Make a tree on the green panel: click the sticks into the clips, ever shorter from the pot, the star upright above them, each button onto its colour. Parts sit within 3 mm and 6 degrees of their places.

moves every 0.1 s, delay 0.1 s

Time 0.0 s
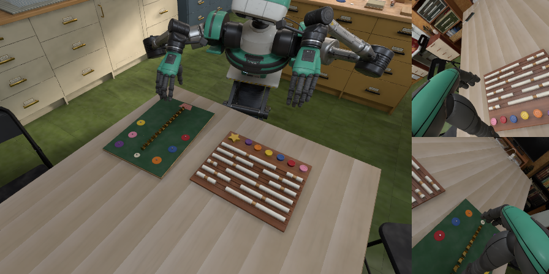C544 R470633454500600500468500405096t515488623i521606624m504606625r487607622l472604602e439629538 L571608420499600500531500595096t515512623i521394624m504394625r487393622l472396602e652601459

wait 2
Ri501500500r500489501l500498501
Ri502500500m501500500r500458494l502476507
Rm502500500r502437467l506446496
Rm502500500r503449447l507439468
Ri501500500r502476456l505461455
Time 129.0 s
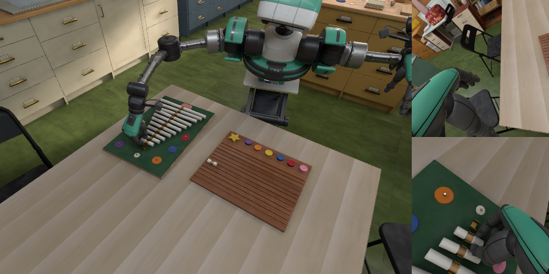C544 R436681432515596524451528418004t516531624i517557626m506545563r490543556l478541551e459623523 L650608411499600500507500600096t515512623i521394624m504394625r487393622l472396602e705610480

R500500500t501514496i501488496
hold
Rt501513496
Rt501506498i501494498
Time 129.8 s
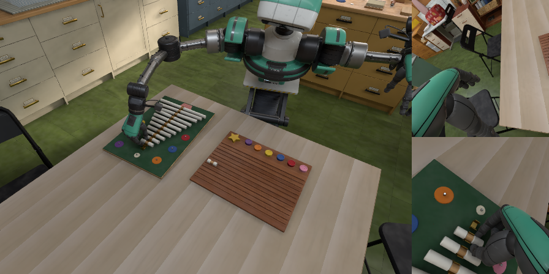C544 R436681432515596524451528417006t516530624i517559626m506545563r490543556l478541551e459623523 L650608411499600500507500600096t515512623i521394624m504394625r487393622l472396602e705610480

Rt500497500i500502500
Rt500496500i500502499
hold
hold
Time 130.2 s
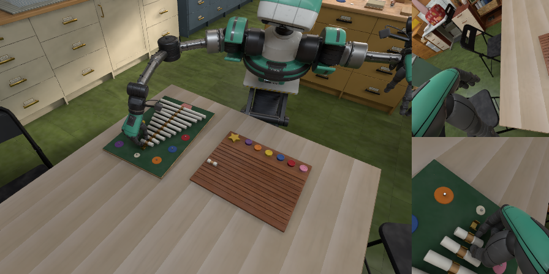C544 R436681432515596524451528417008t516529624i517561626m506545563r490543556l478541551e459623523 L650608411499600500507500600096t515512623i521394624m504394625r487393622l472396602e705610480

Rt500496501
R500499500
R500497500t501495501
R501493501
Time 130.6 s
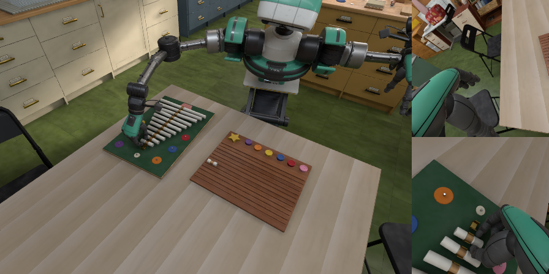C544 R435681432515596524451528418010t516528624i516561625m506545563r490543556l478541551e459623523 L650608411499600500507500600096t515512623i521394624m504394625r487393622l472396602e705610480

R501488501
R504483500499501501500t500496501
R509480498t499500500i499502500m500500502r500499502l500499501
R519479494498500501500t499504500m500499505r500498505l501497503
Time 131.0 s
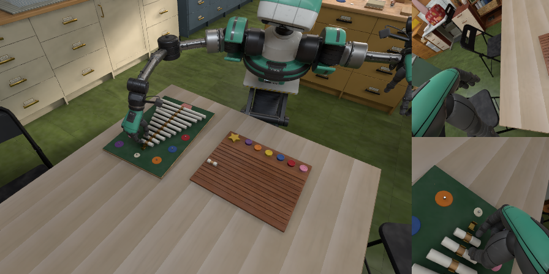C544 R437676432514596523450527418014t517524625i516561625m506545563r490543556l478541551e459622524 L650608411499600500507500600096t515512623i521394624m504394625r487393622l472396602e705610480

R531480490497500502500t499507499m500499504r500499504l501498505
R541484487496500503500m500499507r500498506
R547488486496500503500t499503500r500499505l500500502
R549492485496500502500m500500505r500499504l500501503
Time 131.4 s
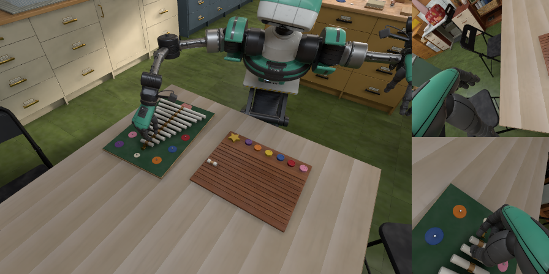C544 R450668427511598518449521417008t516530624i516564625m507543570r490541562l479539556e458621524 L650608411499600500507500600096t515512623i521394624m504394625r487393622l472396602e705610480

R549494484496501502500e503500486
R550497484496501502500m500500502r500500502l500500503e504501483
R550498485496500502500i500499500e505502481
R550502485496500502500e506504478
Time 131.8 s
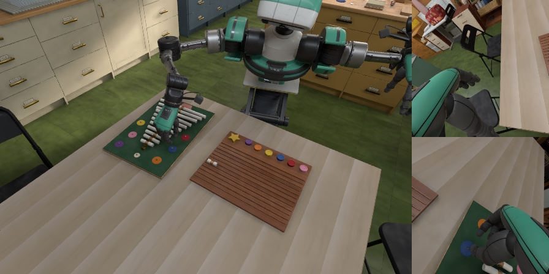C544 R471666420507599512448514416008t515531625i516563625m507543573r490540566l478539559e460621518 L650608411499600500507500600096t515512623i521394624m504394625r487393622l472396602e705610480

R549503484496500503500e508504475
R548506485496500503500
R547506486496500502500
R541510488496501502500
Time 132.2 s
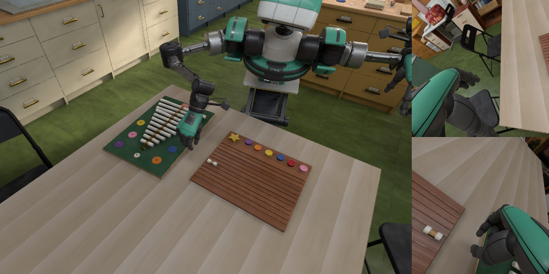C544 R492668413503600506447507415007t515531625i516563626m507543574r490540566l478539559e463623508 L650608411499600500507500600096t515512623i521394624m504394625r487393622l472396602e705610480

R532512491496501502500
R521512494497500502500
R511510497498500501500
R504507499
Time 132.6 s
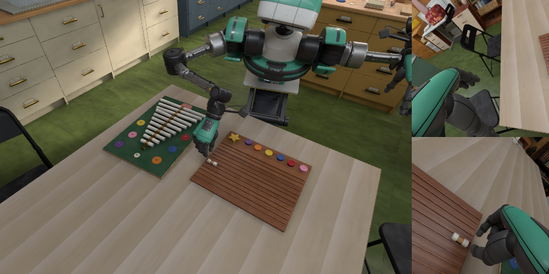C544 R504672409500600501447501415007t515531625i516563626m507543574r490540566l478539559e467627500 L650608411499600500507500600096t515512623i521394624m504394625r487393622l472396602e705610480

R501503500499500500500
hold
hold
R500508499t500498500i499502500
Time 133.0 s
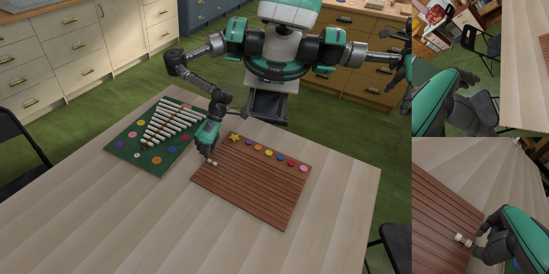C544 R504674409500600500446500416007t515531625i516563626m507543574r490540566l478539559e468628500 L650608411499600500507500600096t515512623i521394624m504394625r487393622l472396602e705610480

R500516499
R500519499
R500516500i500501500e501502500
R500513500
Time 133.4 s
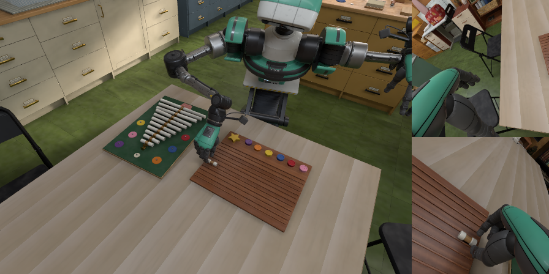C544 R504680408500600500446500416010t515529625i515564626m507543574r490540566l478539559e468630500 L650608411499600500507500600096t515512623i521394624m504394625r487393622l472396602e705610480

R500509500
R500506501
hold
hold
Rt500505500i500495500
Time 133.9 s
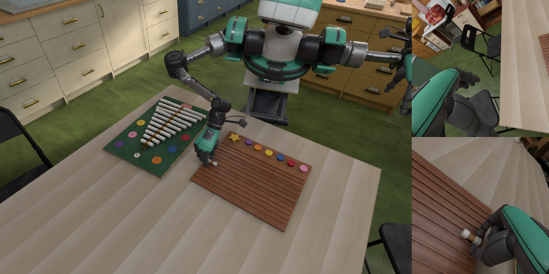C544 R504683408500600500447500415010t515529624i515564625m507543574r490540566l478539559e468630500 L650608411499600500507500600096t515512623i521394624m504394625r487393622l472396602e705610480

hold
Rt500506500i501494500
Rt500500499i501493500
Rt500500499i501492499
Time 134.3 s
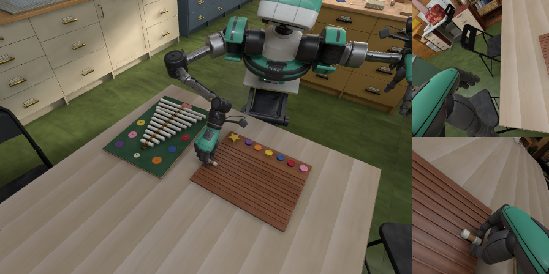C544 R504683408500600499447499415007t515531625i515563626m507543574r490540566l478539559e468630500 L650608411499600500507500600096t515512623i521394624m504394625r487393622l472396602e705610480

Ri501490499
Ri501489498
Rt500502500i501494498
Rt501506499i502491497m500500499r500500499l501500499
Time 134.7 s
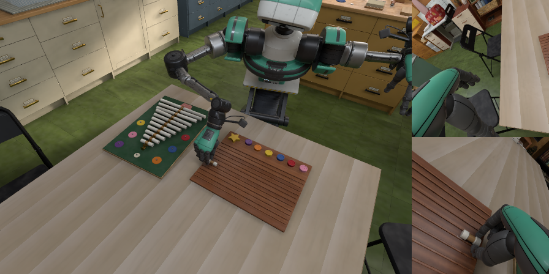C544 R504683408500600499446499416006t515530624i515559627m507543574r490540566l478539559e468630500 L650608411499600500507500600096t515512623i521394624m504394625r487393622l472396602e705610480

Rt501508498i502490496m500500497r500500497l501500497
R501501501501500500500t501509498i502489497
R501498501i502488496m500500497r500500497
R501493501t501510498i502487496m500500497r500500497l500500498
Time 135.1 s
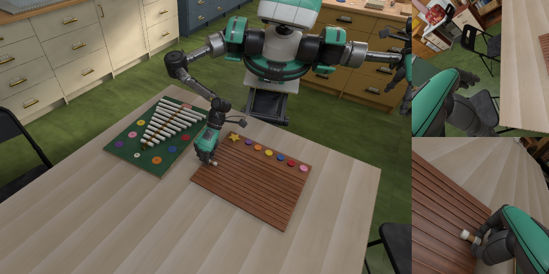C544 R504683408500600500446500416004t515532624i516558626m507543571r490540564l479539557e468630500 L650608411499600500507500600096t515512623i521394624m504394625r487393622l472396602e705610480

R500487501t501511497i502486495m500500497l500501498
R497482501t501513496m500500497r500500497l501501498
R492479502502499499500m500500497r500500497l501501498
R481479504503499499500
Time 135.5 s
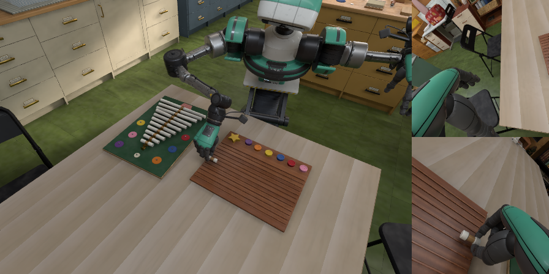C544 R504677409500600500447500415004t515532624i516557626m507543568r490540560l479540554e468629500 L650608411499600500507500600096t515512623i521394624m504394625r487393622l472396602e705610480

R468480507503499498500t501512497m500500497r500501497l500500498
R458483510504499497500
R453487511504499497500e488489524
R451491512504499497500m500501498r499501499l500501499e489490525
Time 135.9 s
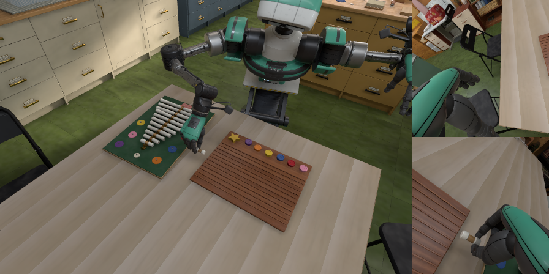C544 R490670412504600506448507415004t515531625i516557626m507544565r490541557l479540552e464625506 L650608411499600500507500600096t515512623i521394624m504394625r487393622l472396602e705610480

R449494512504499498500e492494521
R449497512504499498500e494496518
R449499511504499497500t502512496r500501499l500501499e495495516
R449500512504499497500
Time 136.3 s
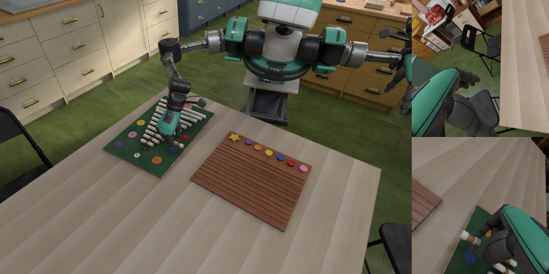C544 R468668417507599512450514415005t515531625i516557626m507545563r490542557l478541551e460622515 L650608411499600500507500600096t515512623i521394624m504394625r487393622l472396602e705610480

R449502512504499498500
R450504512504499498500
R452507511503499498500
R458510509503499498500
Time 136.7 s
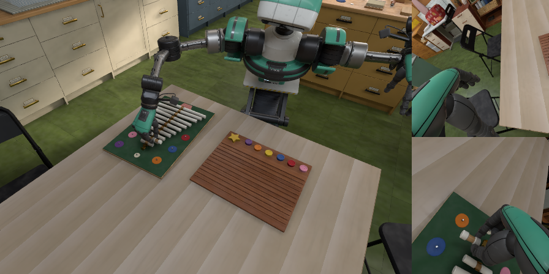C544 R447669423511598518452521415005t515531624i516557626m507545563r490542556l478542551e459621519 L650608411499600500507500600096t515512623i521394624m504394625r487393622l472396602e705610480

R467512508503499498500
R477511505503499498500
R487510503
R495507501501500500500
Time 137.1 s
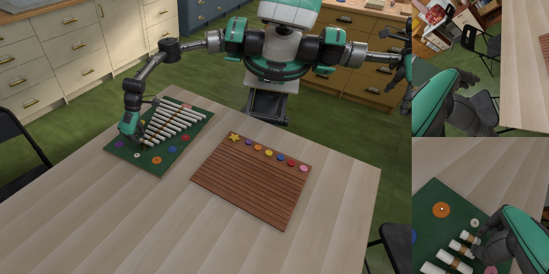C544 R434674426514596523454527415005t515531624i516557626m507545563r490542556l478542551e460622518 L650608411499600500507500600096t515512623i521394624m504394625r487393622l472396602e705610480

hold
hold
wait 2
R499504499501502500500
R498508498502505500500
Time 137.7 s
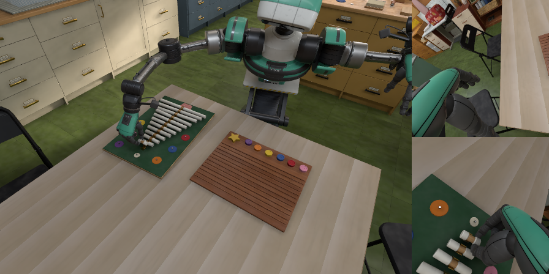C544 R434675426514596523454527416005t515531624i516557626m507545563r490542556l478542551e460623517 L650608411499600500507500600096t515512623i521394624m504394625r487393622l472396602e705610480

R499510499
R500510500
R500509500
R500508500
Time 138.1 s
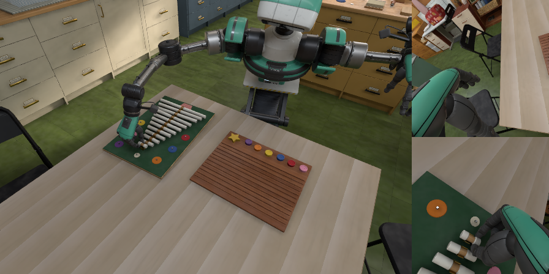C544 R433679426515596524450529418005t515531624i516557626m507545563r490542556l478542551e461624515 L650608411499600500507500600096t515512623i521394624m504394625r487393622l472396602e705610480

hold
hold
hold
hold
hold
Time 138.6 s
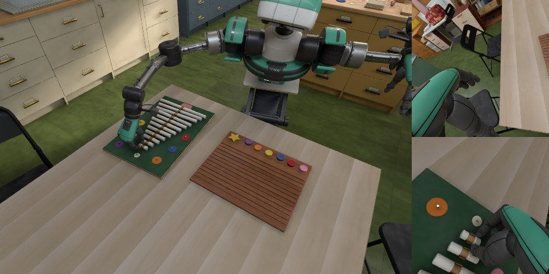C544 R433681426515596524450529418005t515531624i516557626m507545563r490542556l478542551e461625515 L650608411499600500507500600096t515512623i521394624m504394625r487393622l472396602e705610480

R500500500t501506498i501494498
Rt500501500i500499500
Rt500499500i500501500
Rt500498500i500502500
Rt500498500
Rt500497500i500502500
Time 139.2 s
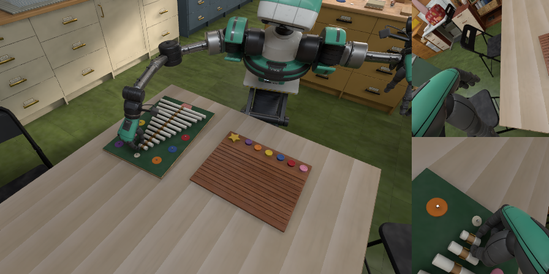C544 R433681426515596524450529418007t515530624i516559626m507545563r490542556l478542551e461625515 L650608411499600500507500600096t515512623i521394624m504394625r487393622l472396602e705610480

hold
Rt500497500
Rt500497500
Rt500496501
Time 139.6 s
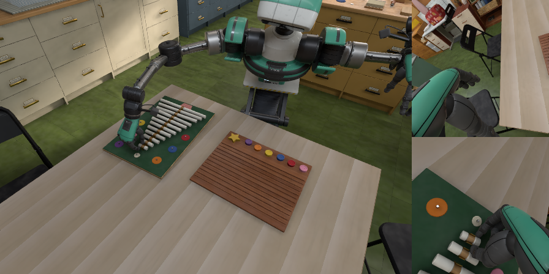C544 R433681426515596524450529418008t515529624i516560626m507545563r490542556l478542551e461625515 L650608411499600500507500600096t515512623i521394624m504394625r487393622l472396602e705610480

R500498500
R500497501
R501493501
R501489501t500496500
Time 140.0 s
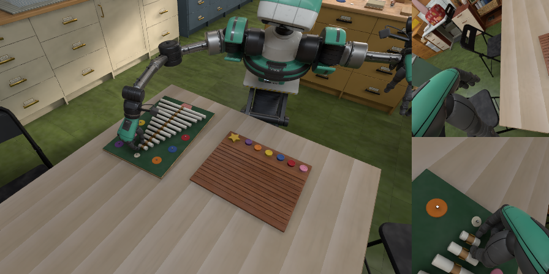C544 R433681425515596524450529418009t515528624i516561626m507545563r490542556l478542551e461625515 L650608411499600500507500600096t515512623i521394624m504394625r487393622l472396602e705610480

R504485501t500496500e499492503
R510481502499500501500t500501500i499503499m500500502r500499502l500499502
R521479504498500501500t500504500m500500504r500499504l500499503
R533482507497500501500t500506500m500497506r500497505l501498506
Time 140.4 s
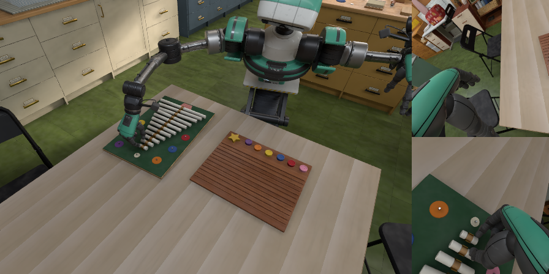C544 R435675426515596524450528418013t515525624i516561626m507544563r490542556l478542551e460622517 L650608411499600500507500600096t515512623i521394624m504394625r487393622l472396602e705610480

R544485509497499502500i500501500m500499507r500499506l500499503
R549488510497499502500r500500504
R552491510497500501500m499501504r500501503l500500502
R553494510497500501500i500499500r500500502
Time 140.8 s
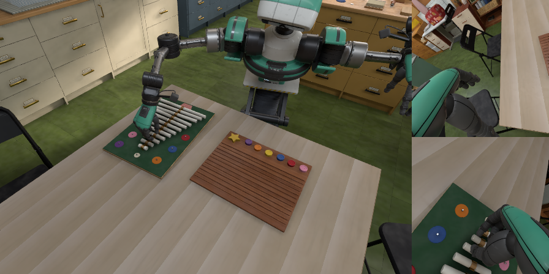C544 R452668429511598519450522416008t515531624i516564625m507543571r490540563l478540556e458620525 L650608411499600500507500600096t515512623i521394624m504394625r487393622l472396602e705610480

R553496511497499501500m500500502r500500502
R553497511497499501500m500500502l500500502
R553498510498500501500r500500501
R553499510498500502500l501500501e501499491
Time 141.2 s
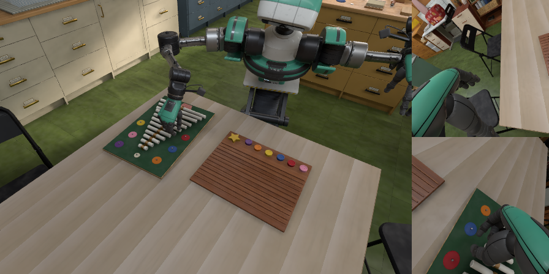C544 R474666433509599514450516415007t515531624i516563625m506543573r490541565l478540558e458620529 L650608411499600500507500600096t515512623i521394624m504394625r487393622l472396602e705610480

R553501510497499502500l501499501
R553501510497499502500
R553503511497499501500
R552504510497500501500
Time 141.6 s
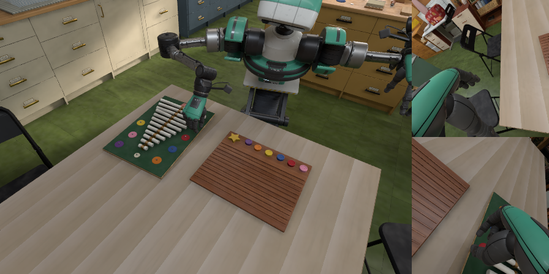C544 R496666437505599509450510414007t515531624i516563625m506543574r490540566l479539559e458621525 L650608411499600500507500600096t515512623i521394624m504394625r487393622l472396602e705610480

R551506510498500502500
R550507510498499502500e510507466
R544509509497499502500
R535510507497500501500
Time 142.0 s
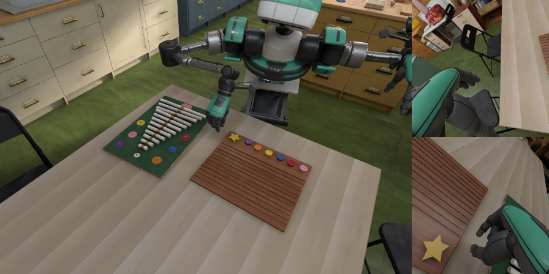C544 R518669441502600505450505414007t515531624i516563625m506543574r490540566l479539560e462624512 L650608411499600500507500600096t515512623i521394624m504394625r487393622l472396602e705610480

R525510505498500501500
R514509503498499501500
R506507501
hold
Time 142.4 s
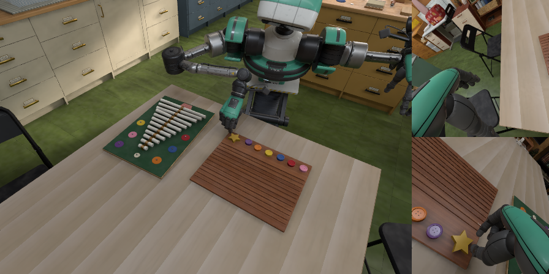C544 R529673443500600501450500413007t515531624i516563625m506543574r490540566l479539560e466628504 L650608411499600500507500600096t515512623i521394624m504394625r487393622l472396602e705610480

hold
hold
R501508499500502500500t499494500i499506500
R502517497t499489500i499511500
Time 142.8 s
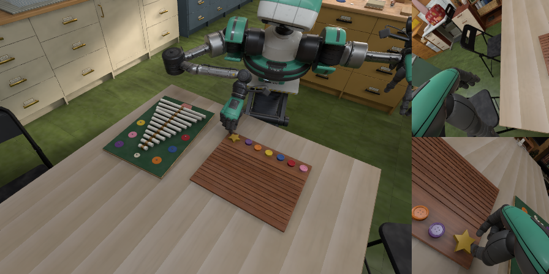C544 R530674443500600500451500413007t515531624i516563625m506543574r490540566l479539560e466628504 L650608411499600500507500600096t515512623i521394624m504394625r487393622l472396602e705610480

R502519498500502500500t500488500i500512500
R500516499
R500513500i500503500
R500510500t500499500
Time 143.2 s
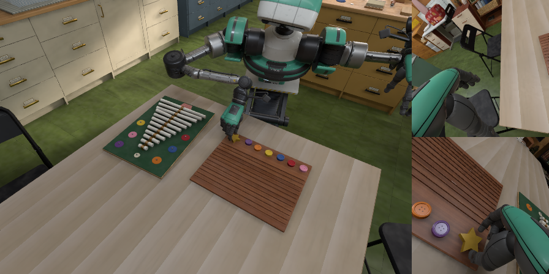C544 R530681442500600500448500414025t515519624i515575626m506543574r490540566l479539560e467632503 L650608411499600500507500600096t515512623i521394624m504394625r487393622l472396602e705610480

R500506501
hold
hold
Rt500503500i500497500
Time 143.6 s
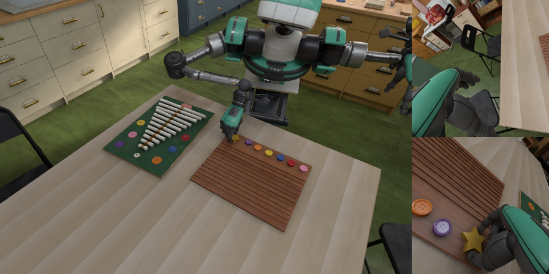C544 R530683442500600499448499414026t515518624i515575625m506543574r490540566l479539560e467633503 L650608411499600500507500600096t515512623i521394624m504394625r487393622l472396602e705610480

Rt500505500i500495500
hold
Rt500505500i500495500
R500502501t500504500i500494500
Rt500505500
